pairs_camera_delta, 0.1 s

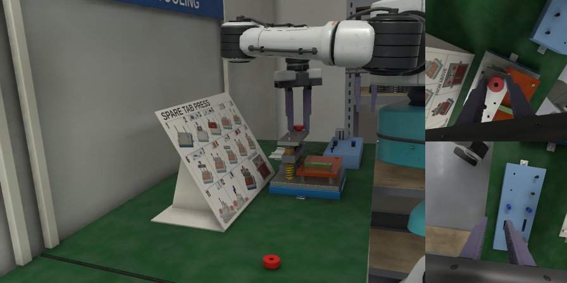R 517 -113 1257, 6 97 22, -91 -3 41, 34. L 256 -46 1110, 6 97 22, 99 -9 13, 37. Base. Camera 370, -6 -97 -22

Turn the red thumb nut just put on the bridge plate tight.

L: position x=+0 y=+0 z=+0 rotation rx=-1.9 ry=-26.4 rz=-5.8 | base forward=+0 left=+0 turn_left=+0.0
